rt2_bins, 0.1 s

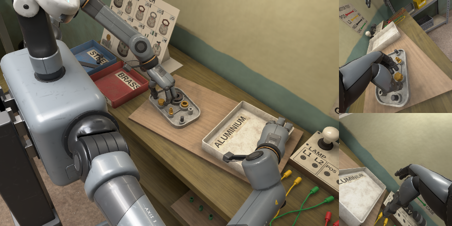R 540 -287 197, 49 19 -85, 73 45 52, 96, tips 17 -13 122, 29 106 123, 6 107 125, -18 107 121. L 443 157 59, -2 1 -100, -45 89 1, 34, tips 17 -21 123, 26 -72 124, 6 -72 124, -13 -40 67. Camera -61 -655 969, 39 58 -72, 84 -54 2

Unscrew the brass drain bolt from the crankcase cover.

0 128 128 128 128 128 128 0 128 128 128 128 128 128 128 128 128 128 128 128 128 127 128 127 128 95 164 128 128 128 128 128 128 128 128 128 128 128 128
